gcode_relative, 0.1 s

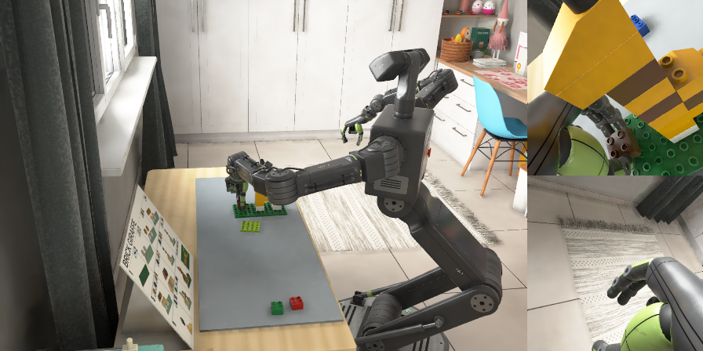R 301 -556 90, 0 2 -100, 97 -24 0, 50, tips 15 14 124, 24 79 125, 6 79 126, -10 40 66, -21 39 60. L 541 133 50, -2 0 -100, -51 86 1, 26, tips 15 -26 124, 24 -66 125, 6 -67 125, -10 -43 56, -22 -42 51. Base. Camera -180 1697 911, 34 -85 -40, -92 -38 1

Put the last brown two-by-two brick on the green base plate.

T1 G91 G1 X0.0 Y0.0 Z0.0 A0.0 B0.0 C0.0 S49.2
T2 G91 G1 X-1.2 Y0.4 Z-1.9 A0.4 B-0.4 C0.5 S10.7
